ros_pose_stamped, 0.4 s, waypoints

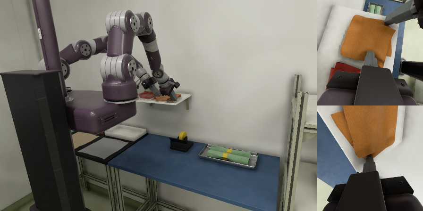R 567 -143 1180, 58 -11 -81, 81 -7 59, 0. L 605 -9 1183, 8 -61 -79, -100 -5 -6, 0. Base. Camera -502 -695 1480, 82 51 -27, 51 -86 -6
right_pose: {position: {x: 0.5668, y: -0.1426, z: 1.1799}, orientation: {x: 0.706, y: 0.637, z: 0.189, w: 0.245}}
right_gripper: {position: 0.0000}
left_pose: {position: {x: 0.6045, y: -0.0094, z: 1.1834}, orientation: {x: 0.680, y: -0.658, z: 0.253, w: 0.202}}
left_gripper: {position: 0.0000}
base: {forward: 0.0000, left: 0.0000, turn_left: 0.000}

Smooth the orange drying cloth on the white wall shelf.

right_pose: {position: {x: 0.5721, y: -0.1373, z: 1.1780}, orientation: {x: 0.706, y: 0.638, z: 0.188, w: 0.244}}
left_pose: {position: {x: 0.6044, y: -0.0095, z: 1.1813}, orientation: {x: 0.680, y: -0.658, z: 0.252, w: 0.203}}
left_gripper: {position: 0.0001}
